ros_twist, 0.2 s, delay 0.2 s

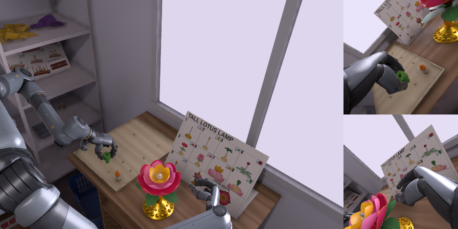R 604 -316 186, -10 96 -24, 99 10 0, 12, tips 17 32 123, 25 61 124, 6 61 124, -13 40 67. L 441 84 117, 0 0 -100, -99 17 0, 26, tips 17 -24 123, 25 -68 125, 6 -67 124, -13 -41 57. Base. Camera 66 -761 1034, 53 60 -60, 77 -64 5

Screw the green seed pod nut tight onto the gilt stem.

right_twist: {linear: {x: 0.000, y: 0.000, z: 0.000}, angular: {x: 0.00, y: 0.00, z: 0.00}}
right_gripper: {position: 0.012}
right_thumb: {thumb_x: 0.000, thumb_y: 0.000, thumb_z: 0.000}
right_index: {index_x: 0.000, index_y: 0.000, index_z: 0.000}
right_middle: {middle_x: 0.000, middle_y: 0.000, middle_z: 0.000}
right_ring: {ring_x: 0.000, ring_y: 0.000, ring_z: 0.000}
left_twist: {linear: {x: 0.006, y: -0.028, z: 0.090}, angular: {x: 0.00, y: 0.00, z: 0.00}}
left_gripper: {position: 0.011}
left_thumb: {thumb_x: 0.000, thumb_y: 0.000, thumb_z: -0.005}
left_index: {index_x: 0.000, index_y: 0.000, index_z: 0.000}
left_middle: {middle_x: 0.000, middle_y: 0.000, middle_z: 0.000}
left_ring: {ring_x: 0.000, ring_y: 0.000, ring_z: 0.000}
cmd_vel: {linear: {x: 0.000, y: 0.000}, angular: {z: 0.00}}
